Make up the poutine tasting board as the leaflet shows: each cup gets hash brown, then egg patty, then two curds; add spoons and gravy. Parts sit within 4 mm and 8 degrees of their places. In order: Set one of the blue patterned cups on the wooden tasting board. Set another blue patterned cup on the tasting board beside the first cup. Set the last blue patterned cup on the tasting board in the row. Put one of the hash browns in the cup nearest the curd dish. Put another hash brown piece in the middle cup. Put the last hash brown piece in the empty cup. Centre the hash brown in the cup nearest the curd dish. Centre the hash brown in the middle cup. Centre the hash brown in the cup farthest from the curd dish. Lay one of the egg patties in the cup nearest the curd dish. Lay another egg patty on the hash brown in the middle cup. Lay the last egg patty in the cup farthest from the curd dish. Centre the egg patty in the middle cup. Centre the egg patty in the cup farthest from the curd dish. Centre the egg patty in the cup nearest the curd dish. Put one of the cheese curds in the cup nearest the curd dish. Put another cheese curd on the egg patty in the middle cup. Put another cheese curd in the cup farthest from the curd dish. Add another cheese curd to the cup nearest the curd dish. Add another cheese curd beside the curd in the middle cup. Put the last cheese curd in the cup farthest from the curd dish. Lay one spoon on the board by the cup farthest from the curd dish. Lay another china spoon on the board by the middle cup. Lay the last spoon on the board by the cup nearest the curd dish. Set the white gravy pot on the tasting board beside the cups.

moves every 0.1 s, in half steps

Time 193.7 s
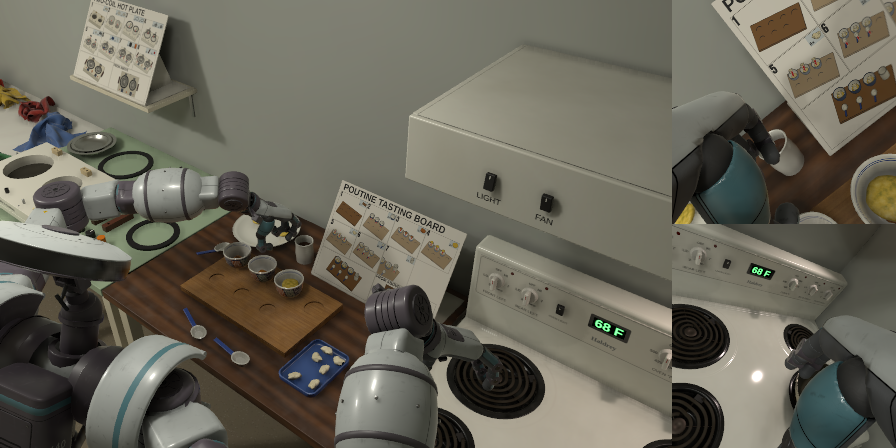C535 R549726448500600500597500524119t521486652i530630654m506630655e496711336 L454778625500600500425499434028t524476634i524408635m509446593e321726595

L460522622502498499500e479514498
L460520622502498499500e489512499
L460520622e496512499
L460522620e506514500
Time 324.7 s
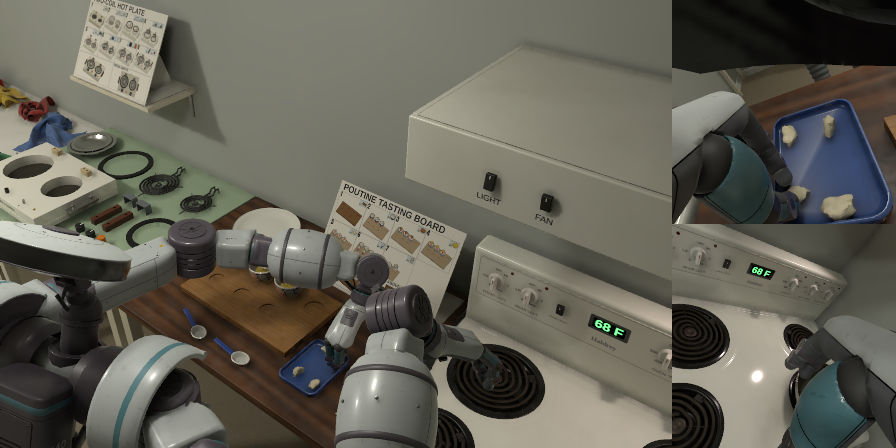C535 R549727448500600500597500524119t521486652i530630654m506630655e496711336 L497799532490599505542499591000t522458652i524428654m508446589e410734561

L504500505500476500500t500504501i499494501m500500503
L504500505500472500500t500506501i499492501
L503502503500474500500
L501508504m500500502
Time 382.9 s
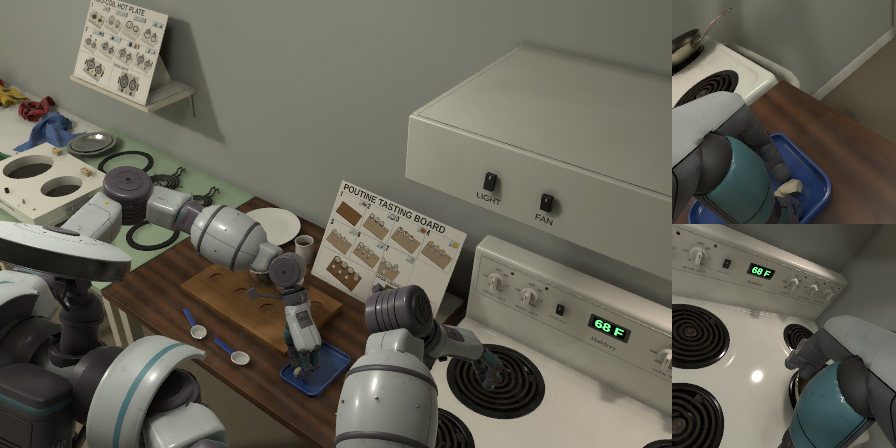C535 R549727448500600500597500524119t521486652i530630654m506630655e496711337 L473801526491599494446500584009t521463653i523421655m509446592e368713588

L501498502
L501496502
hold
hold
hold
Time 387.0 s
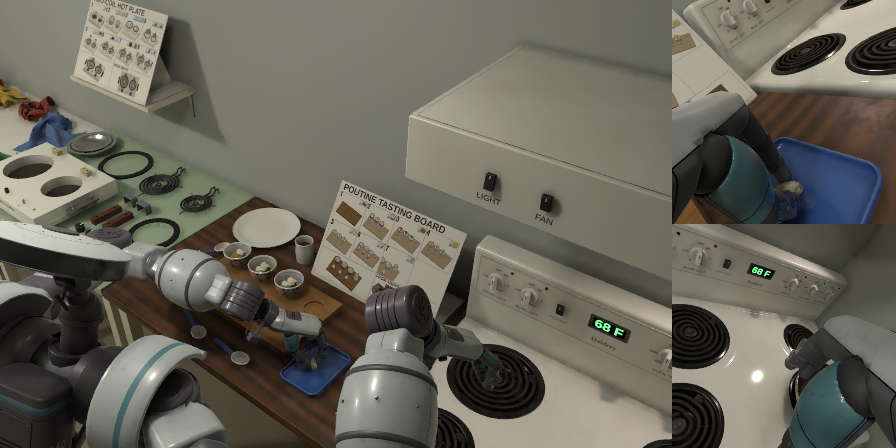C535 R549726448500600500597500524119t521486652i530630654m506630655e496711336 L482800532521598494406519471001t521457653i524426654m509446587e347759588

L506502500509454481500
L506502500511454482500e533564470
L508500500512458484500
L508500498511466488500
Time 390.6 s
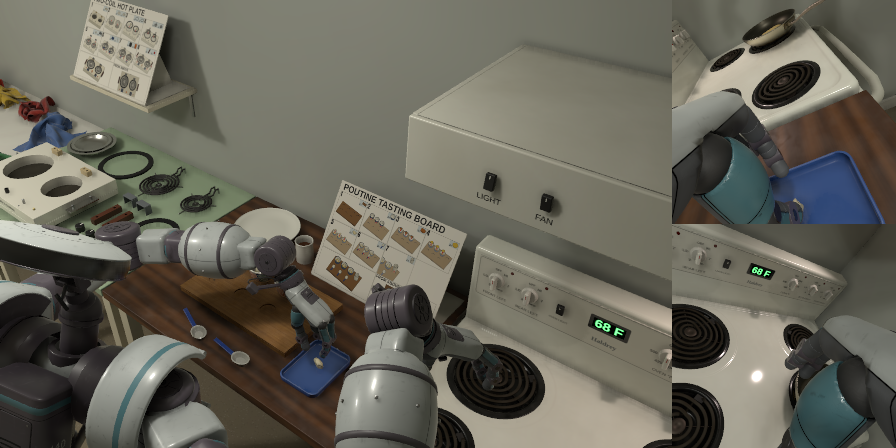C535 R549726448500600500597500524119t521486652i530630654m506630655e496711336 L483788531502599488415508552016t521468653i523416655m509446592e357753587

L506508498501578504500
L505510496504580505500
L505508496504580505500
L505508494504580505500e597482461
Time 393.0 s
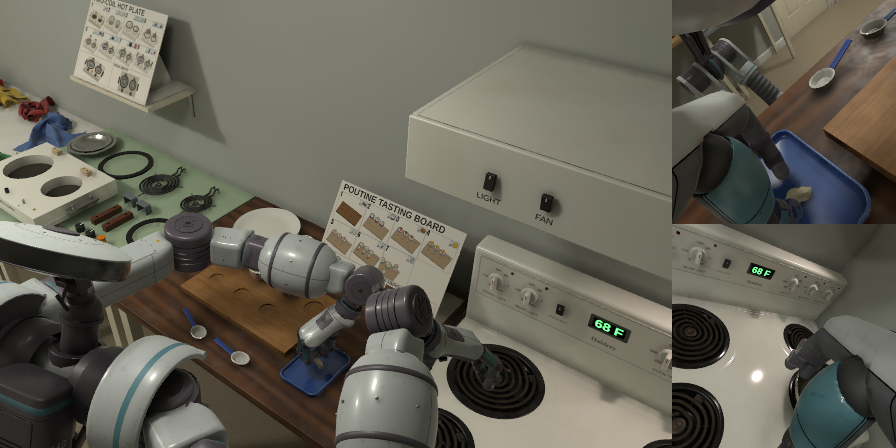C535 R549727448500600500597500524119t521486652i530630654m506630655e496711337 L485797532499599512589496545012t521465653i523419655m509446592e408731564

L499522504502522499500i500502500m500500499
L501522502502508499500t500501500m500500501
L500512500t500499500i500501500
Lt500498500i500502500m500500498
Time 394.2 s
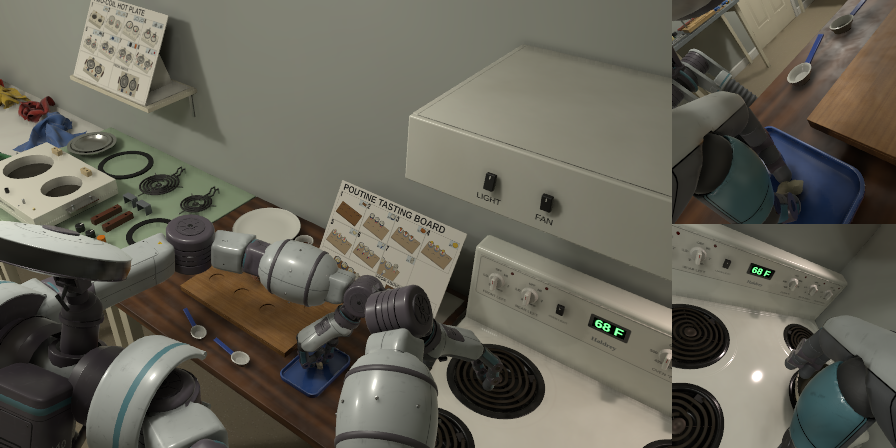C535 R549727448500600500597500524119t521486652i530630654m506630655e496711337 L485801532501599512594495533003t521459653i524425655m509446593e409732563

Li500502500
Lt500498499i500503499m500500499
L500500500499500498500m500500497
L500498500502498493500m501500496
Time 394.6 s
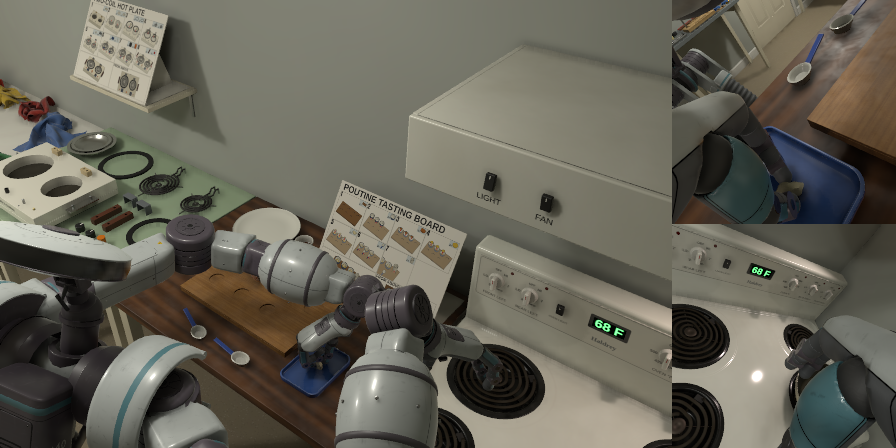C535 R549727448500600500597500524119t521486652i530630654m506630655e496711337 L485801532502599512594494533001t521458653i524427654m508446591e409732563

L498496501504494486500t500498500m500500496
L498494501506490479500
L498496501509486474500
L498496501511486474500
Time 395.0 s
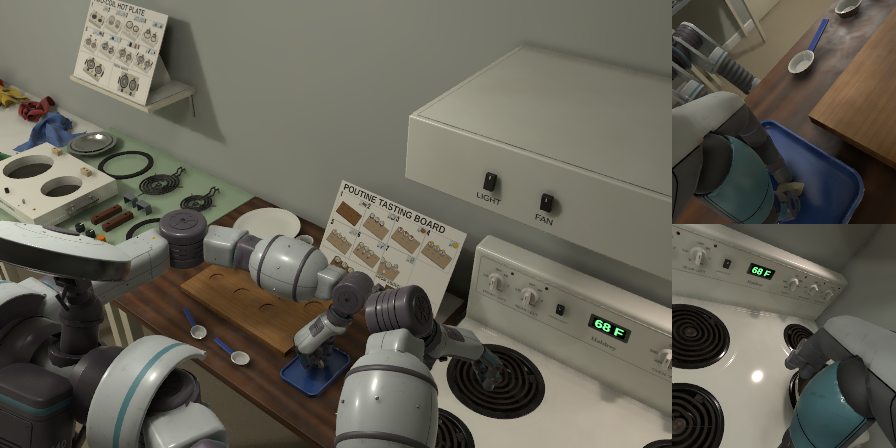C535 R549727448500600500597500524119t521486652i530630654m506630655e496711336 L485800533514597518590479539001t521458653i524427654m509446587e403731568

L500498500513486473500e466486527
L500498500513484473500
L499500498513486473500
L499500498514486475500e471512521
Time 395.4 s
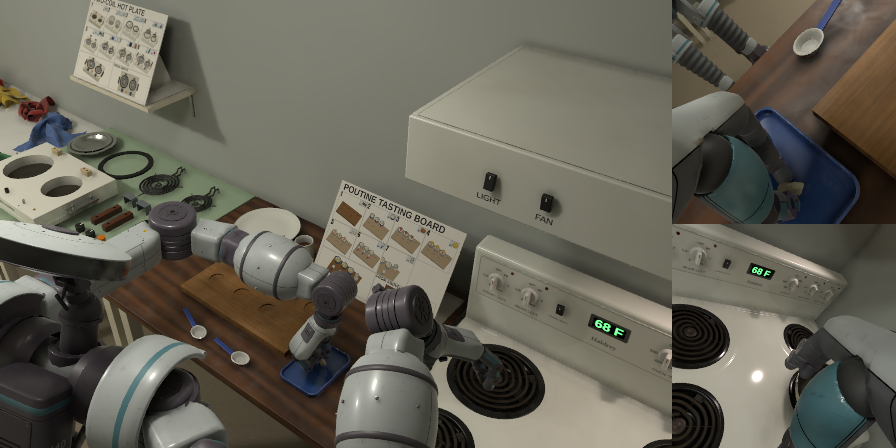C535 R549727448500600500597500524119t521486652i530630654m506630655e496711336 L486800533530590531579458545001t521457653i524427654m509446587e396728573

L499500498516486475500e475526516
L500500500517486474500e479524512
L502498499517486474500e482524509
L501502498518486476500i500501500e488536503
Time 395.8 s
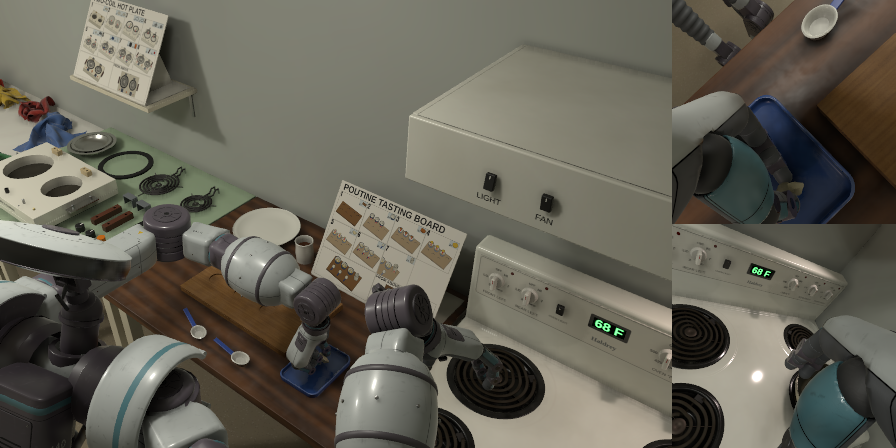C535 R549727448500600500597500524119t521486652i530630654m506630655e496711336 L487799534542578546564439546001t521457653i524427654m509446587e392733576

L501502498519486478500
L501502498517486480500
L502500499514490485500i500502500
L501500498508494491500
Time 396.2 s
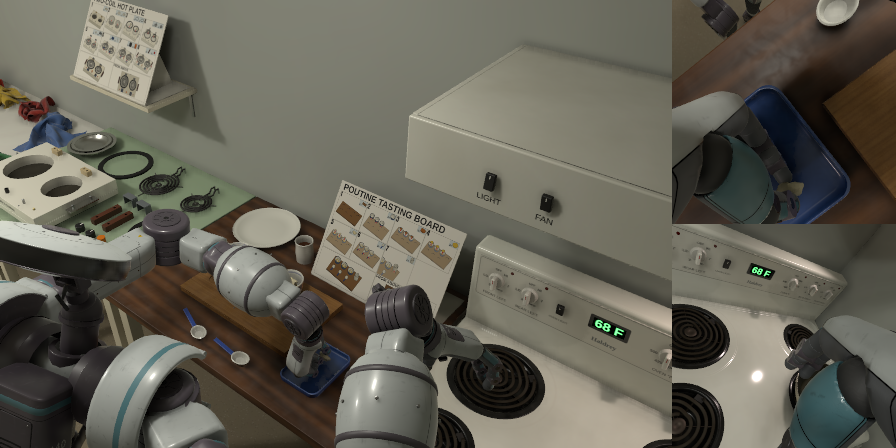C535 R549726448500600500597500524119t521486652i530630654m506630655e496711336 L487799534547565559550425543001t521457653i524427655m509446587e391736576

hold
Lt500498499
hold
Lt500498500
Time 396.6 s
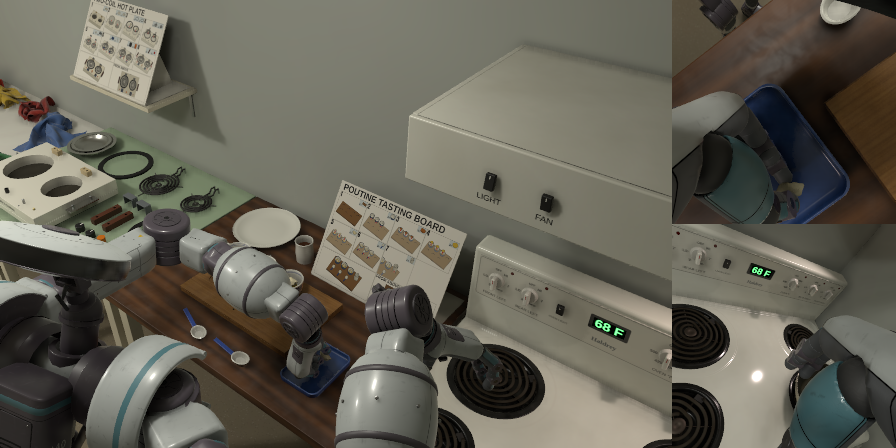C535 R549727448500600500597500524119t521486652i530630654m506630655e496711336 L487799534548564560549424542000t521457653i524427655m509446587e391736576

Lt500499500i500501500
L500500500502502501500t500501500i500499500
L498500499
L494498495500500500500t500502500i500499500
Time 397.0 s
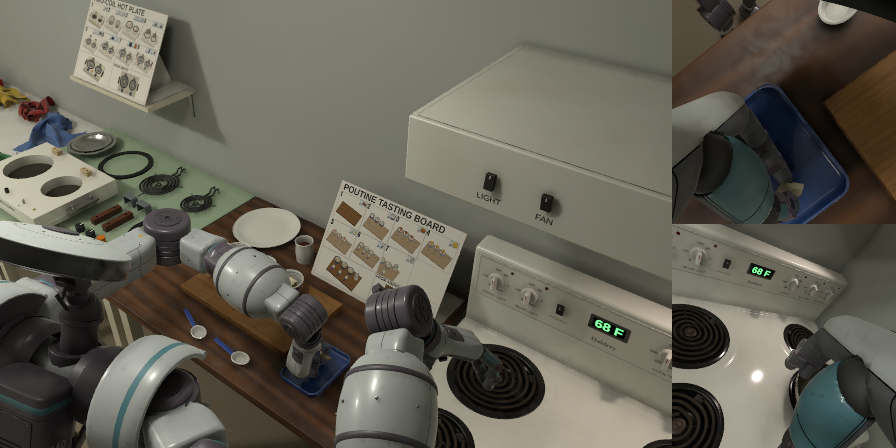C535 R549727448500600500597500524119t521486652i530630654m506630655e496711336 L487799534548564560550423541001t521458653i524426655m509446587e392736575

L492500494i500498500
L492500494t500504500i499496500
L491500492t500503500m500500503
L491496490
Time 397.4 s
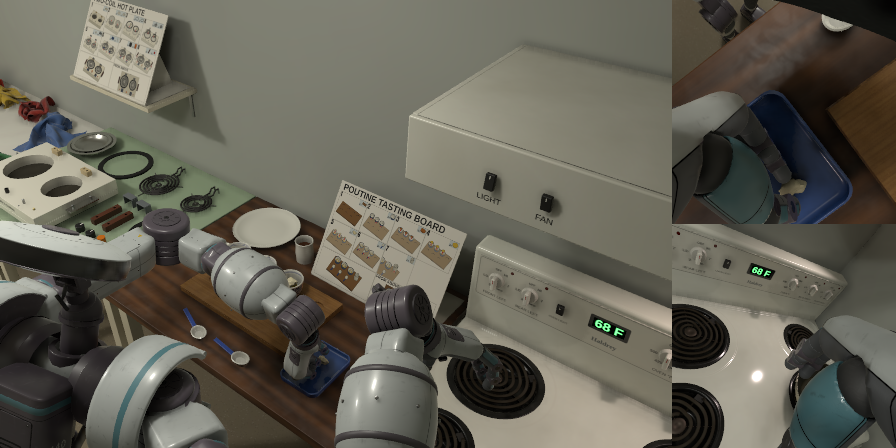C535 R549726448500600500597500524119t521486652i530630654m506630655e496711336 L486799532548564560549424542006t521461653i523423655m509446588e391736576

L491494492m500501504
L494490493i500499500m500500503
L497482497493500506500
L502474501486500515500m500499502
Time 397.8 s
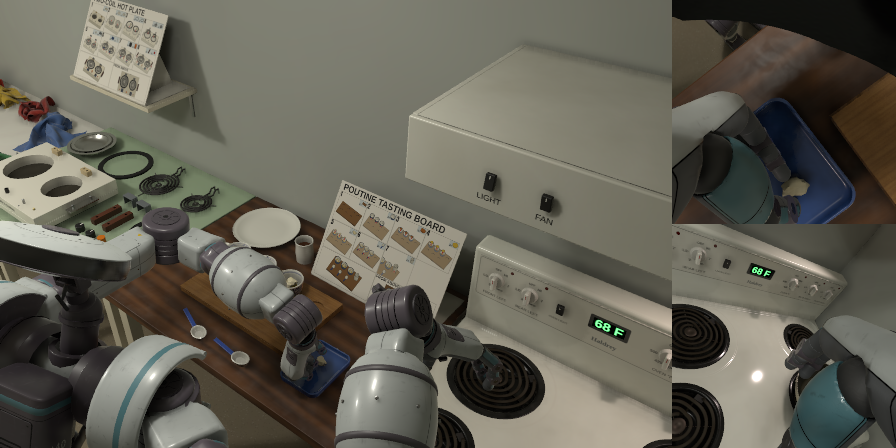C535 R549727448500600500597500524119t521486652i530630654m506630655e496711336 L484797531548564560550424542007t521462653i523422655m509446592e391735576

L506474507479498521500
L510482507476496526500
L514490511472496531500e523498485
L517496514466496535500e528480483
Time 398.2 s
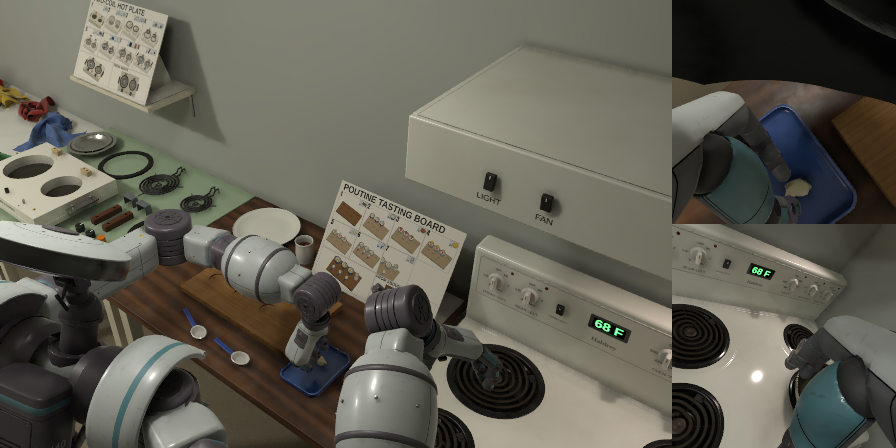C535 R549726448500600500597500524119t521486652i530630654m506630655e496711336 L485793531532583546562445556008t521462653i523421655m509446593e394735574

L519498515464496535500e533486478
L517500516464496535500e538490472
L517500516466496535500e542490467
L517500516468496532500e546502464
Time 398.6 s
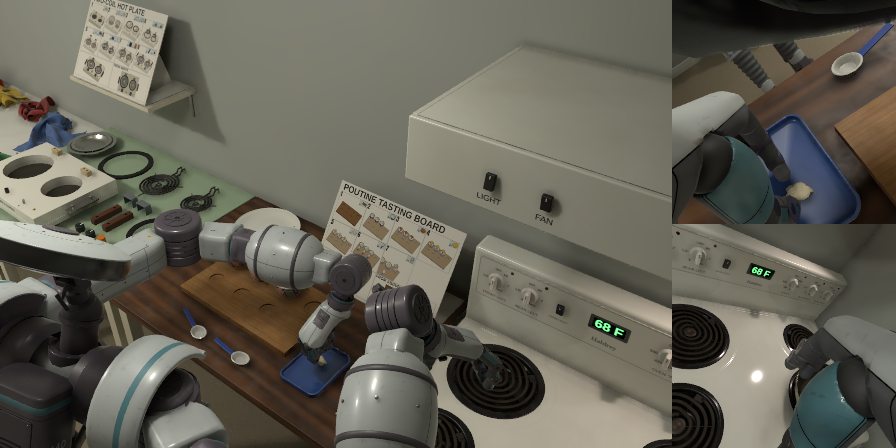C535 R549726448500600500597500524119t521486652i530630654m506630655e496711337 L488793534507597523570479568008t521462653i523421655m509446593e402732568

L514502511474496526500
L509502508482498518500
L505500503492500509500
L500502500
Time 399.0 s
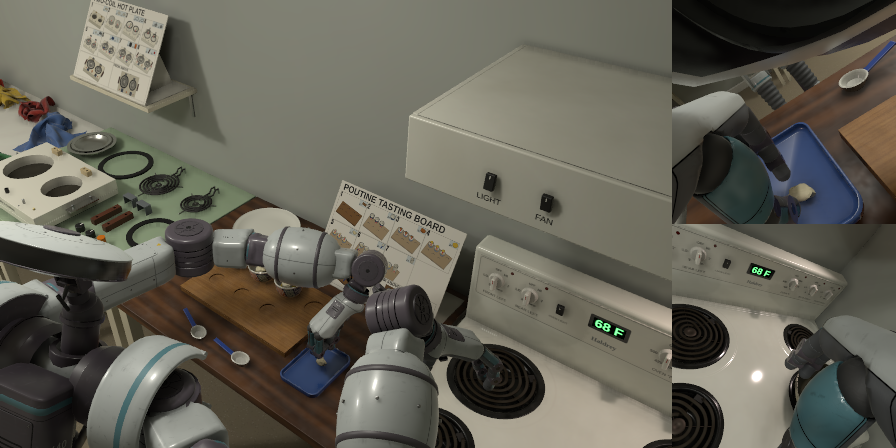C535 R549727448500600500597500524119t521486652i530630654m506630655e496711337 L489793535493599507571500571008t521462653i523421655m509446593e408735563

hold
hold
L498512499502510501500t501502501i500498500
L493522496502518501500
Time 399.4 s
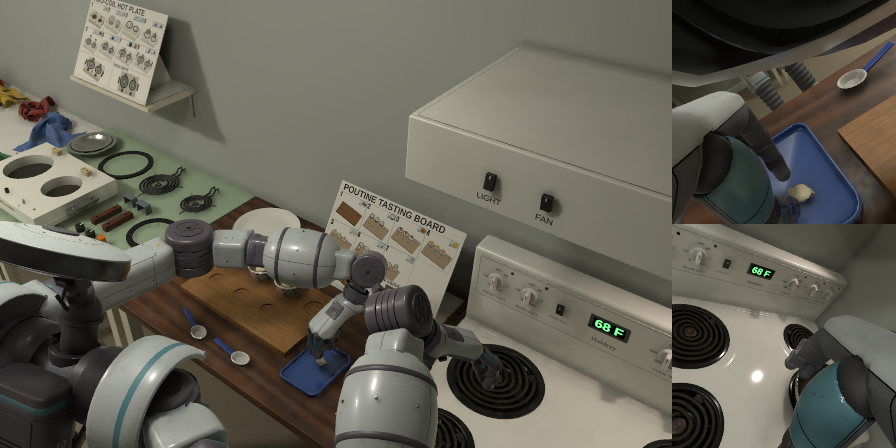C535 R549726448500600500597500524119t521486652i530630654m506630655e496711337 L489794535493599509573500569008t521462653i523421655m509446593e409735562

L492530494500520500500
L494530495500518500500t500501500
L495526497
L498520499500504500500e503502497
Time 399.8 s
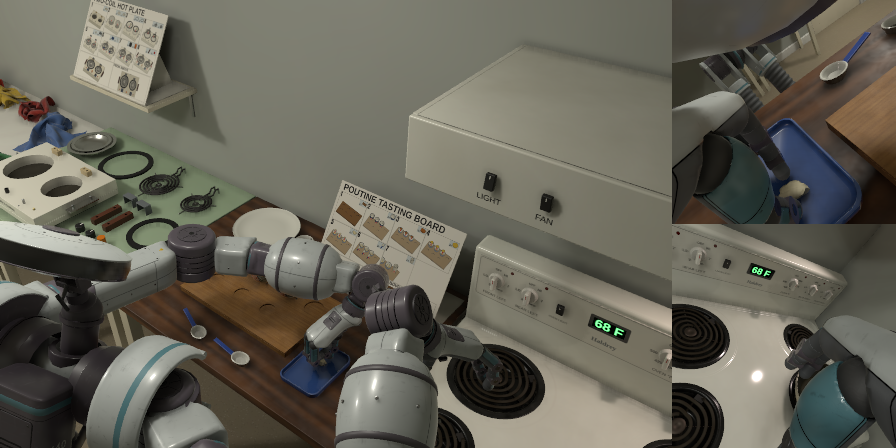C535 R549727448500600500597500524119t521486652i530630654m506630655e496711337 L488800534493599509580500560011t522464654i523420655m509445593e409738561

L500512500500502500500
hold
hold
L500502500
Lt500497500i500502500
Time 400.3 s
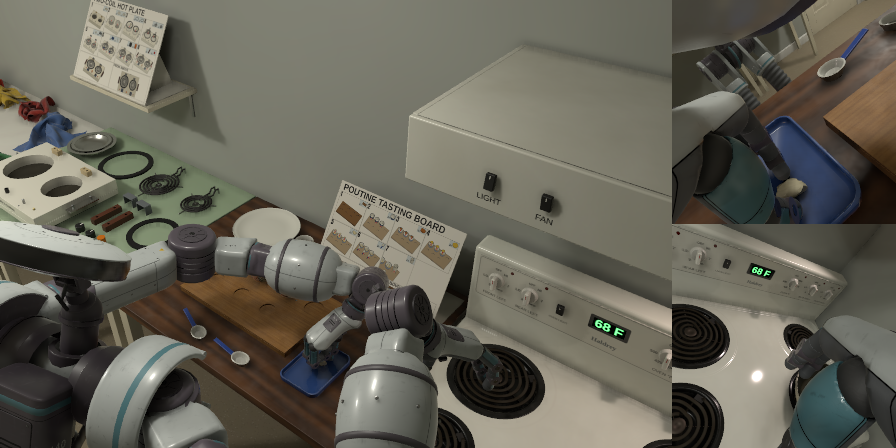C535 R549727448500600500597500524119t521486652i530630654m506630655e496711336 L488801534493599509581500559011t522464653i524420655m509445593e410738561

L499502498500498500500t500494500i500505500
L499504498500496500500
Lt500496499i500503499m500500499
Lt500496499i501504499m500500496
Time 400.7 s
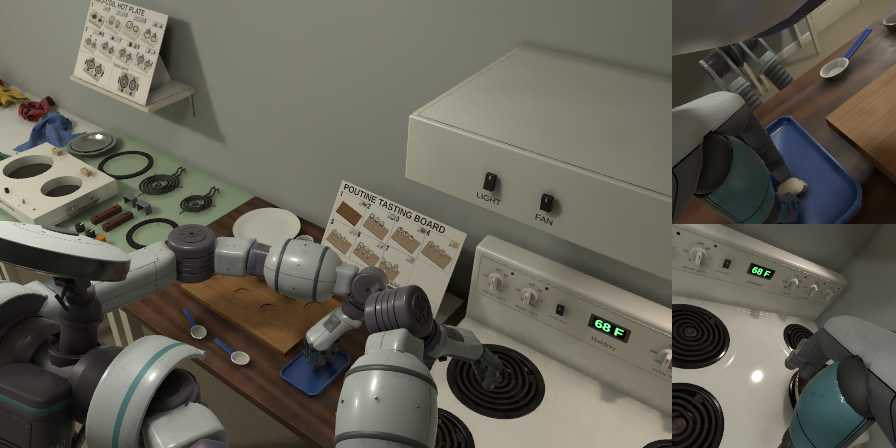C535 R549726448500600500597500524119t521486652i530630654m506630655e496711336 L487802533493599509580500560004t522459653i524423655m509445593e409738561

Lt500496499i501504499
Lm500500496
Lm500500496
hold
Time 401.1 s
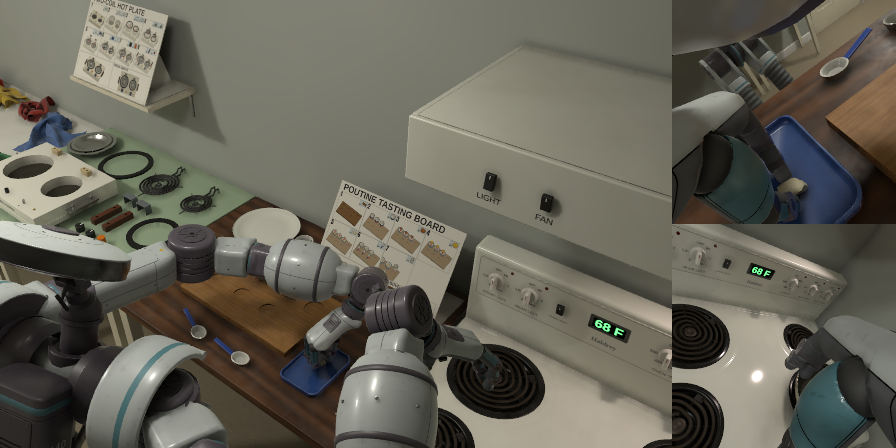C535 R549726448500600500597500524119t521486652i530630654m506630655e496711336 L488802534493599509580500560003t522459653i524424655m509445587e409738561

L500502500
hold
hold
L500500500
L500498500
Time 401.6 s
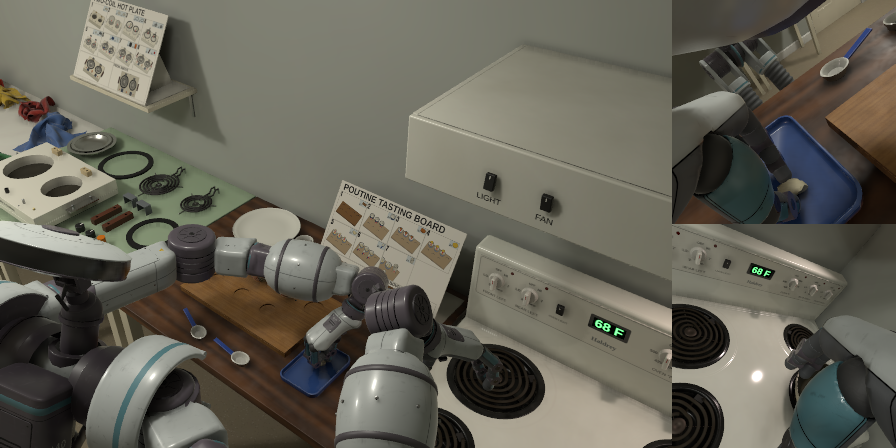C535 R549727448500600500597500524119t521486652i530630654m506630655e496711336 L488801533493599509580500560003t522458653i524425655m509445586e409738561

L500496500
L500494500m500500499
L500492500
L500492500
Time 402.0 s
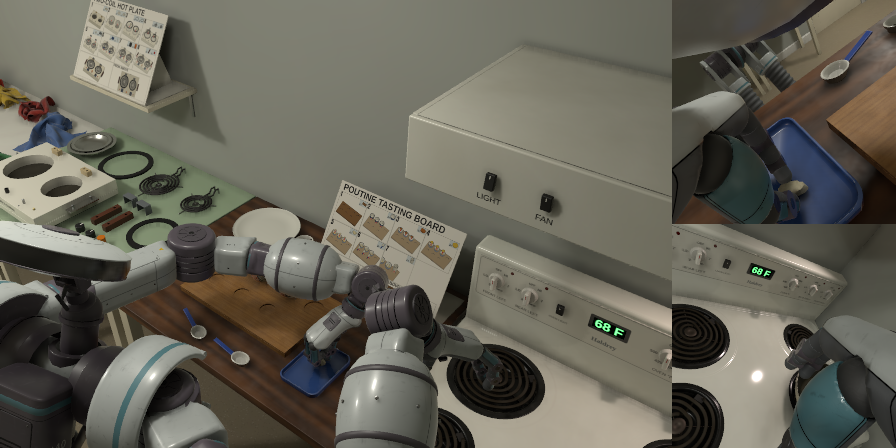C535 R549726448500600500597500524119t521486652i530630654m506630655e496711336 L488800533493599509580500560001t522457653i524426654m509445585e409737561

L500492500
hold
hold
hold
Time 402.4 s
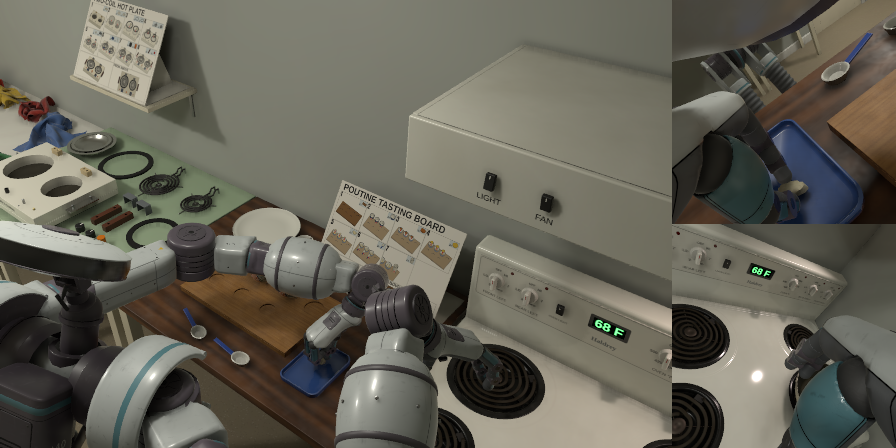C535 R549727448500600500597500524119t521486652i530630654m506630655e496711336 L488799534493599509580500560001t522457653i524426654m509445585e409737562

L497474505t501498499
L491450513e492454515
L472442541500498500500e472434533
L452450572498494501500e447448549
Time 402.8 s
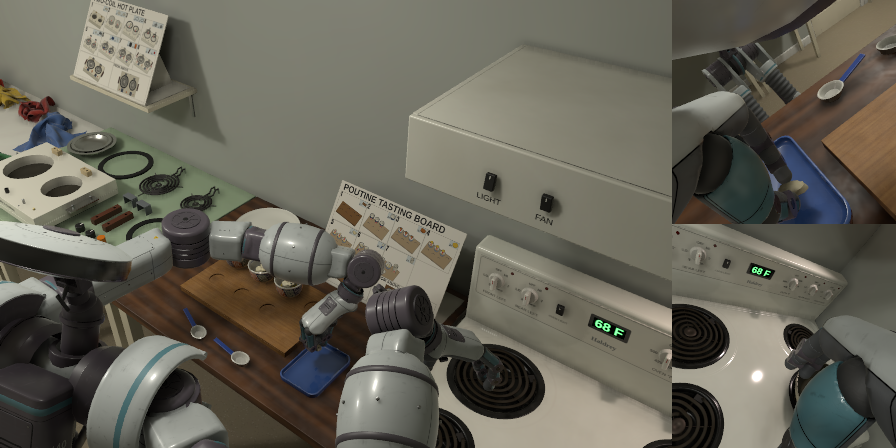C535 R549727448500600500597500524119t521486652i530630654m506630655e496711337 L484790539493599510579499561001t522457653i524426655m509445585e407729565

L435466598498492501500e428472561
L426480609498492501500t500498500e418486561
L423488614498492501500e419478557
L425484614501492502500e424434545
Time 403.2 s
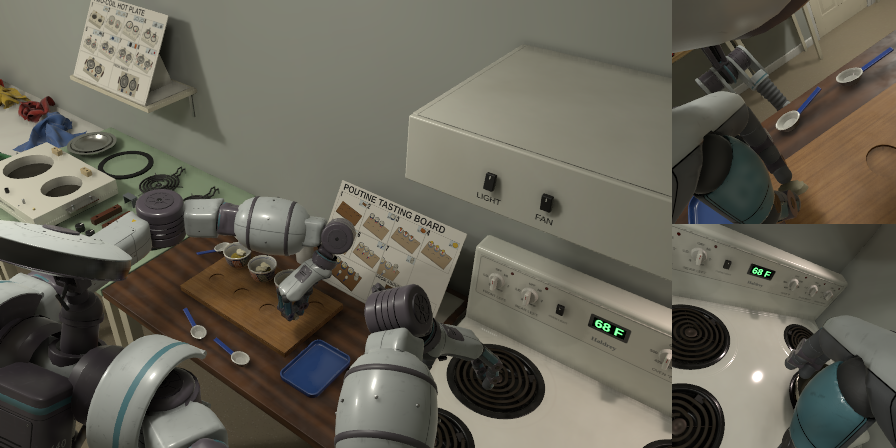C535 R549726448500600500597500524119t521486652i530630654m506630655e496711336 L468785562493599508575500566001t522457653i524426655m509445585e389723578

L424486610501492502500e433408534
L426482609500492500500e433418528
L424484612500492500500e431460528
L423486614500492500500e431486528
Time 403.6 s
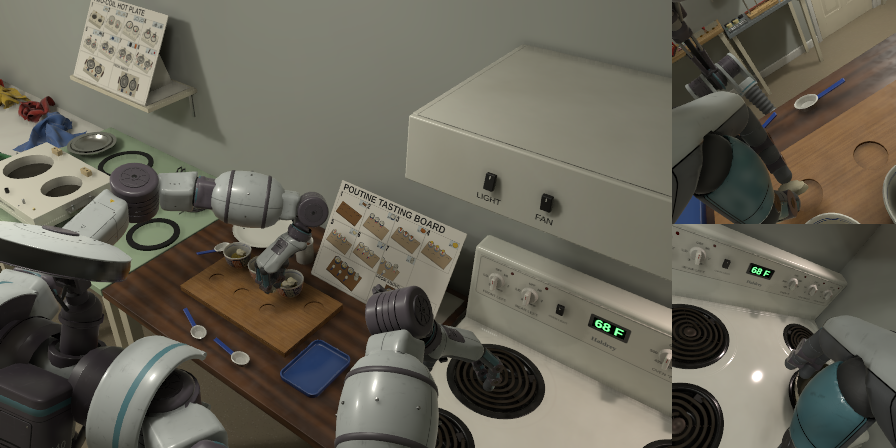C535 R549727447500600500597500524119t521486652i530630654m506630655e496711336 L451782585493599507571500570001t522457653i524426655m509445585e374709585

L423488614501492502500e436496525
L425486614502494501500e439492520
L426486609502494501500e448486515
L426484609502492501500e459470508
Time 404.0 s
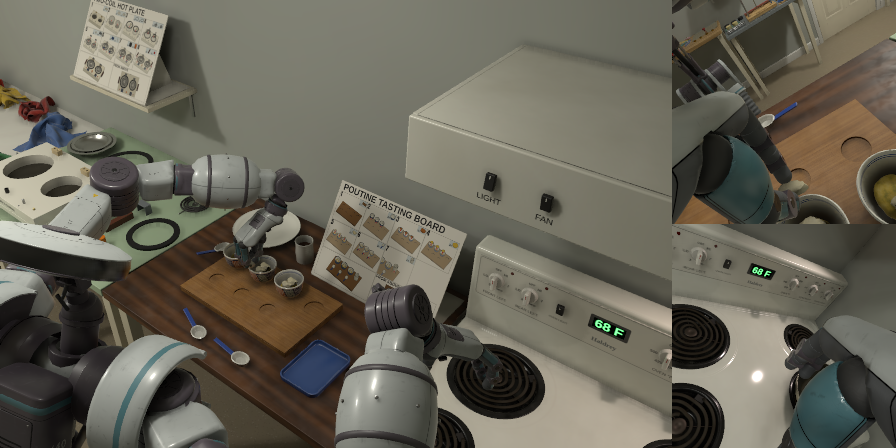C535 R549726448500600500597500524119t521486652i530630654m506630655e496711337 L435779610492599507567500574001t522457653i524426655m509445585e361707589

L430486604502492501500e466472504
L438488593502494499500e473488506
L454492570500496500500
L470494546502498501500
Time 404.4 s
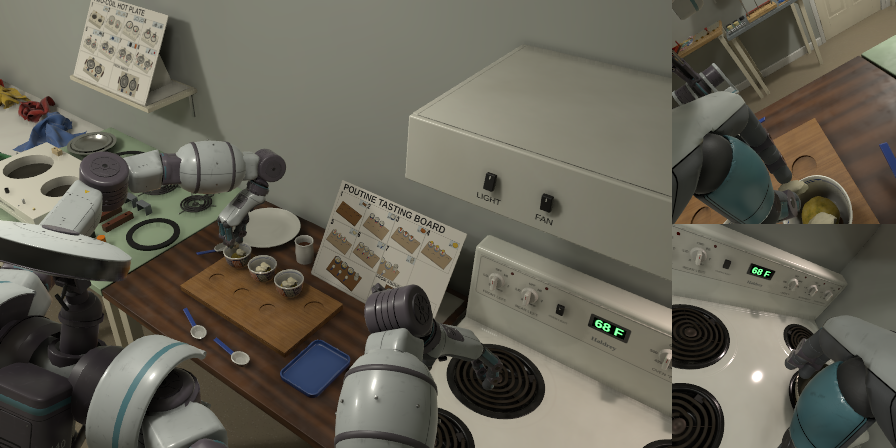C535 R549726448500600500597500524119t521486652i530630654m506630655e496711336 L423776627492600506564500577001t522457653i524426655m509445585e354704590

L487500520
hold
hold
hold
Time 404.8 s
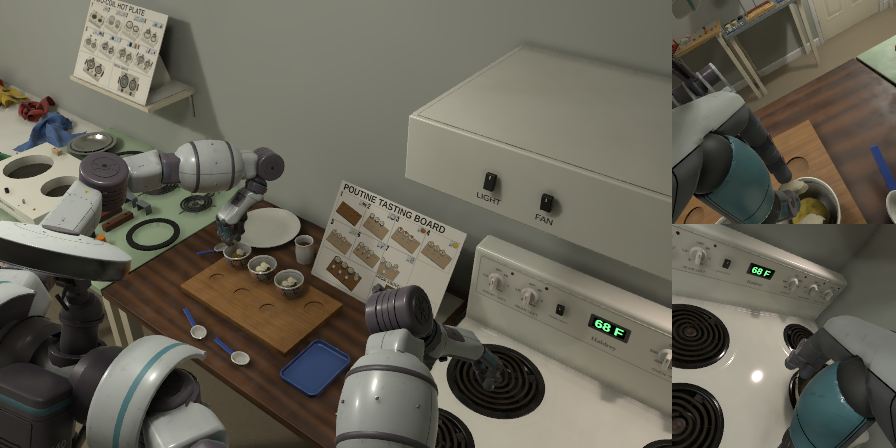C535 R549727448500600500597500524119t521486652i530630654m506630655e496711336 L422776629492599507564500577001t522457653i524426655m509445585e354704591

L502516501492500507500e535496490
L503530503485502513500e573486479
L507536502484502515500e593482469
L509532502486502515500e593488462
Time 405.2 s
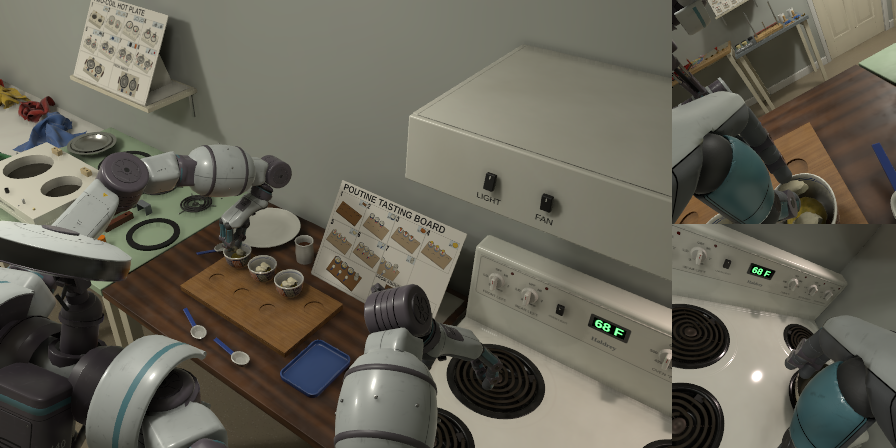C535 R549726448500600499597500524119t521486652i530630654m506630655e496711337 L422782629484599498564511576001t522457653i524426655m509445585e366702587

L506524500492502509500e567494472
L500518500497502505500e532504487
L496508501
L498506501
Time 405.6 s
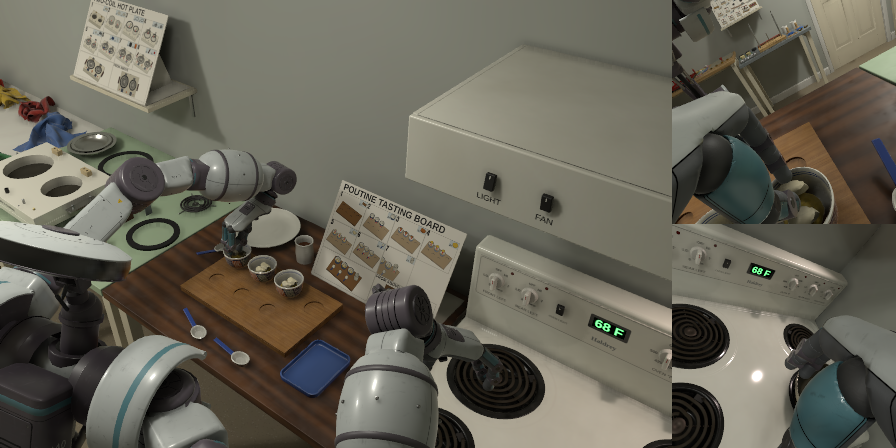C535 R549726448500600500597500524119t521486652i530630654m506630655e496711337 L422786629480598494564518575001t522457653i524426655m509445585e375703583

hold
hold
hold
hold
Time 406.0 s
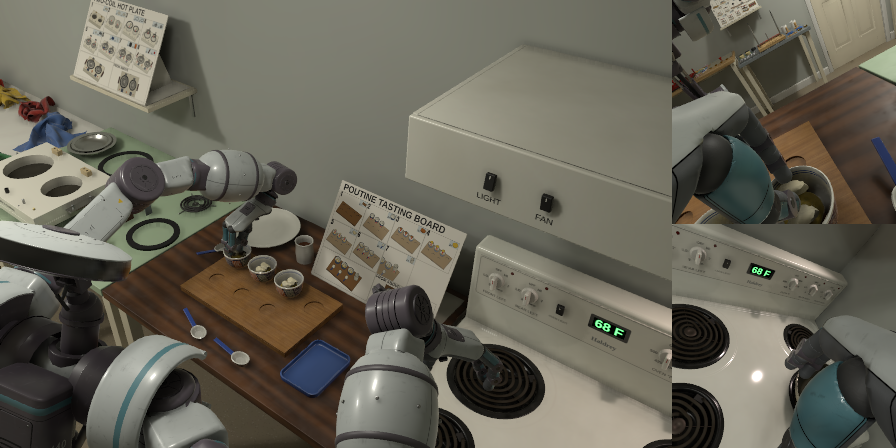C535 R549727448500600500597500524119t521486652i530630654m506630655e496711336 L422786629480598494564518575001t522457653i524426655m509445585e375703583

L498498499499500498500t500499500i500501500
Lt501500500i500501500
Lt500501500i500499500
Lt500501500
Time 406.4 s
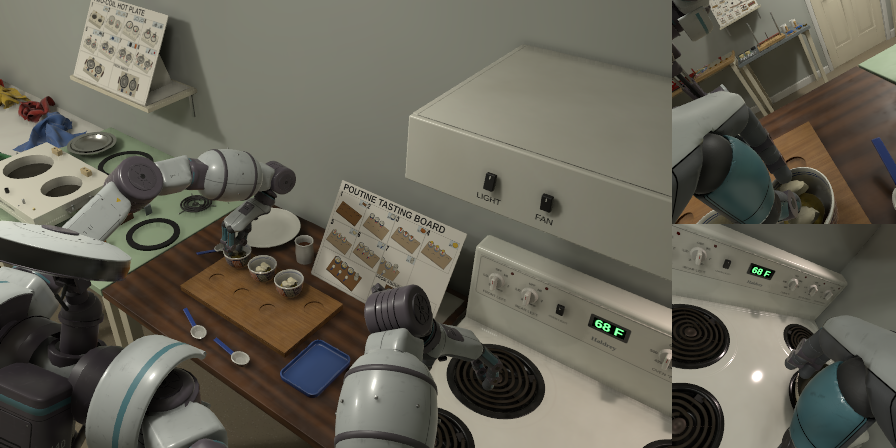C535 R549726448500600500597500524119t521486652i530630654m506630655e496711336 L422786628481598494564517575002t522458653i524425655m509445585e375702583

L500498500t500501500i500498500
L500492500t500501500
L500480500502500499500t500502500m500500502
L498470501503500497500t499502500m500501504
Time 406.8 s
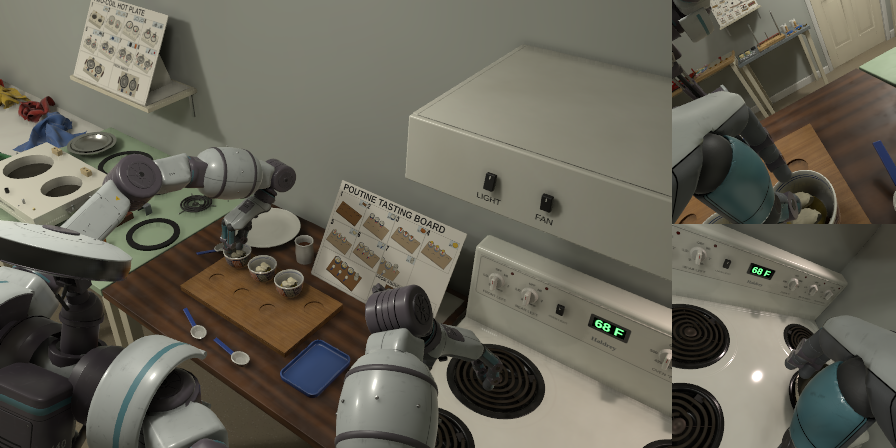C535 R549727448500600500597500524119t521486652i530630654m506630655e496711336 L422783629481598495564516575004t522459653i524423655m509445586e374701583

L498464499510500491500t499502500i499499500m500501505e462458507
L495464497516502485500m500501504e436452515
L495468497516502485500m500500503e434456511
L498474499513500488500m500499502e452470508
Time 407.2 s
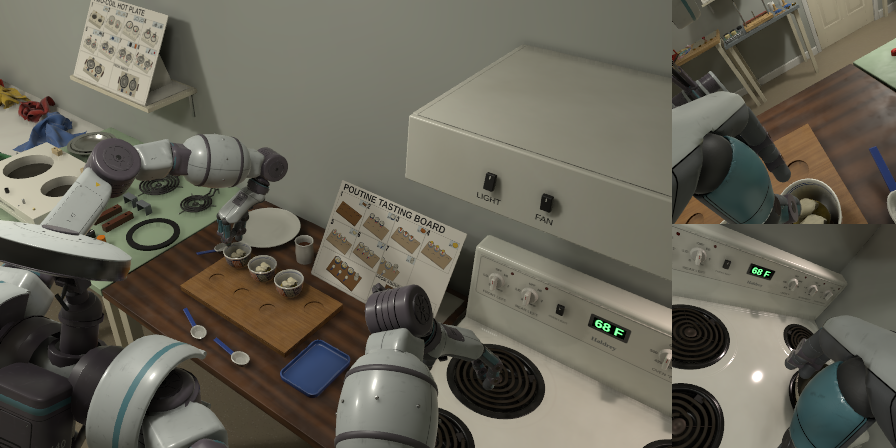C535 R549726448500600500597500524119t521486652i530630654m506630655e496711336 L422776628490599506566502575006t521461653i523423655m509446591e363691585

L499492496m500499502
L502496499501500498500
hold
hold
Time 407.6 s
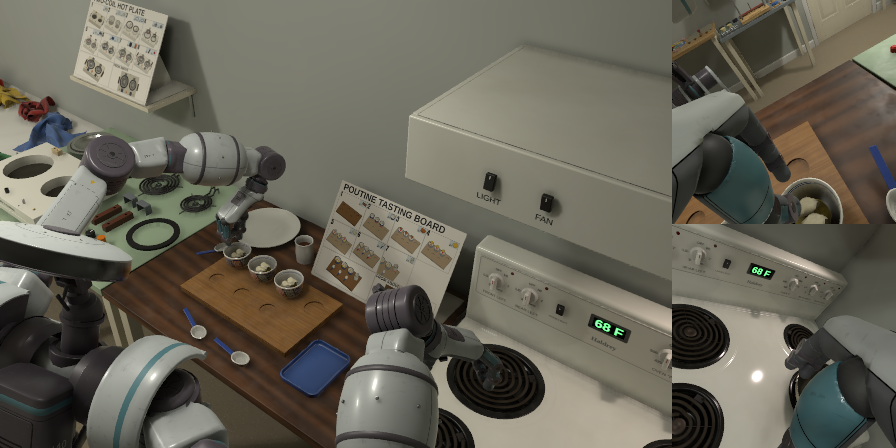C535 R549727448500600500597500524119t521486652i530630654m506630655e496711337 L422775628492599508566500575006t521461653i523423655m509446593e360690586

L495504483498502499500t500502500i500498500e479508508
L489510462498504499500t500506500i499495500e462508513
L479516435498508499500t500509500i499491500
L475520414497510497500t500511500i499489500
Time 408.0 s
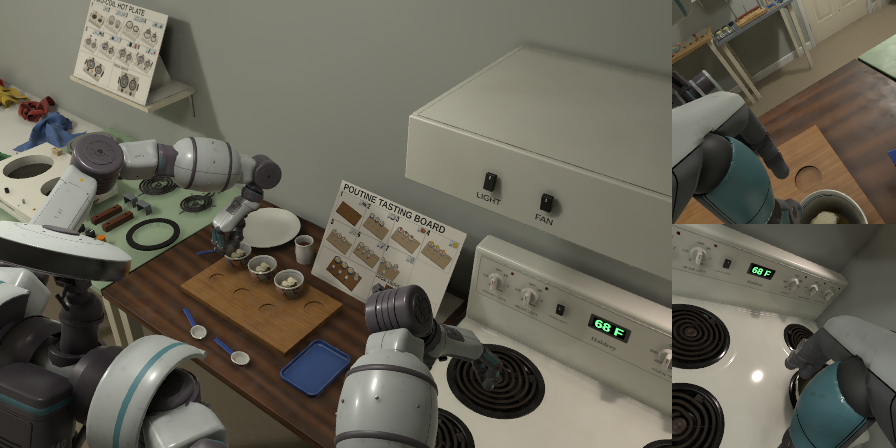C535 R549727448500600500597500524119t521486652i530630654m506630655e496711336 L419778618493600507569500572016t521467653i523416655m509446593e353690588

L471522394494512495500t500511500i499489500e441476505
L468526384494512495500t500508500e446474501
L467528380493512496500i499496500e451484502
L467528380493514496500e457496504
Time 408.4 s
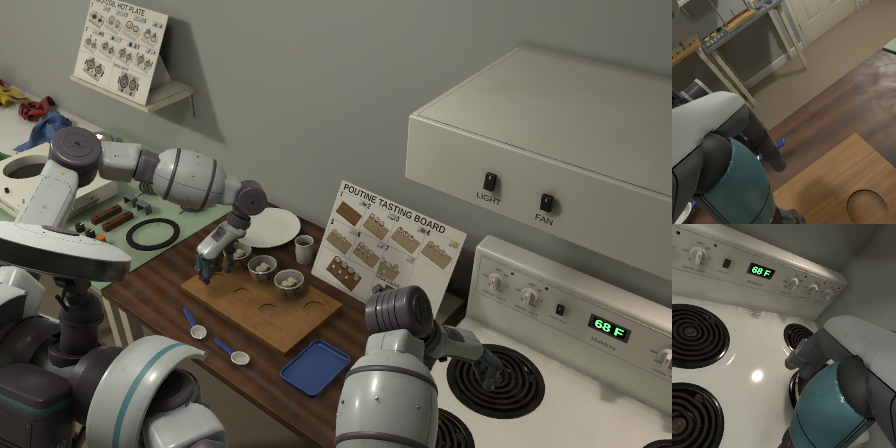C535 R549727448500600500597500524119t521486652i530630654m506630655e496711336 L413784593497600505576499565029t521477653i522407655m509446593e341685588

L468528382493514496500e465494502
L468528384491512498500e477494500
L470526390491512498500e488502501
L476522403493510498500e490506503
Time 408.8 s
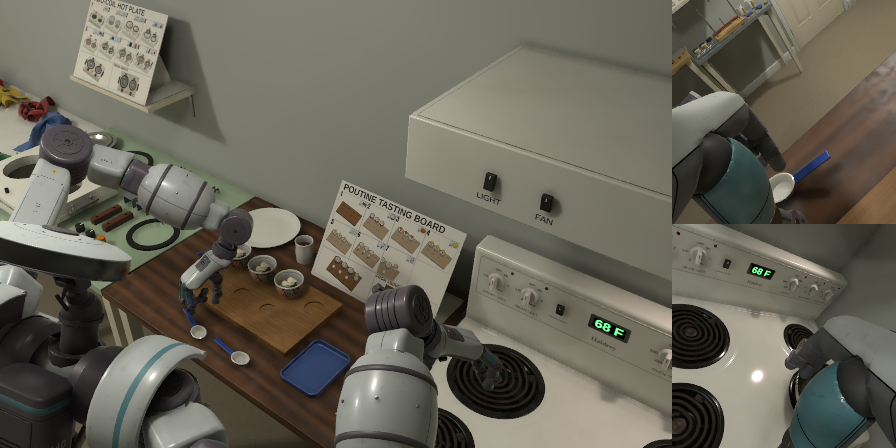C535 R549726448500600500597500524119t521486652i530630654m506630655e496711337 L406789569499600502582499557030t521477653i522407655m509446593e336684588

L481516428493508498500e494504502
L487510454
L493506477496502499500
hold
